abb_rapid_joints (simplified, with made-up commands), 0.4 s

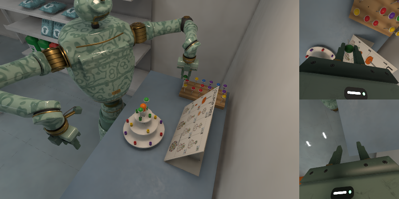R joints 129 61 -122 109 137 -101 130, 428 -328 282, -1 1 -100, 84 54 0, 45. L joints 103 77 -93 122 132 -116 33, 371 361 254, 1 3 -100, 78 63 2, 26. Torso joints 399. Base. Camera 856 -257 892, -54 39 -74, 58 81 1
T_ROB_R: MoveAbsJ [128.9,61.3,-122.2,108.9,136.6,-100.7,130.4], v10, fine, tool0;
T_ROB_R: g_MoveTo 45.5;
T_ROB_L: MoveAbsJ [103.3,76.9,-93.4,122.0,131.7,-115.6,32.8], v10, fine, tool0;
T_ROB_L: g_MoveTo 25.6;
Set_torso [399.2];
Set_base [0.0,0.0,0.0];

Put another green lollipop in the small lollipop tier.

T_ROB_R: MoveAbsJ [129.0,61.3,-122.1,109.0,136.7,-100.8,130.4], v10, fine, tool0;
T_ROB_L: MoveAbsJ [111.9,62.5,-96.6,118.9,140.4,-117.7,61.9], v300, fine, tool0;
T_ROB_L: g_MoveTo 23.1;
